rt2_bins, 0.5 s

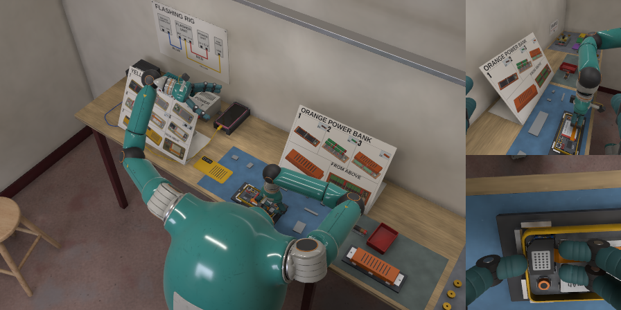R 360 20 22, 1 0 -100, 15 99 0, 26, tips 0 -22 129, 12 21 131, -12 20 131. L 440 308 422, 24 -93 -30, -97 -24 -4, 126, tips 0 75 145, 12 -74 147, -12 -74 147. Base. Camera -651 -401 1609, 57 33 -75, 47 -88 -3

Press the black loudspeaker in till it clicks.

0 134 120 140 121 83 141 204 128 128 128 128 128 128 128 128 128 128 128 128 128 128 128 0 128 128 128 128 128 128 128 128 128 128 128 128
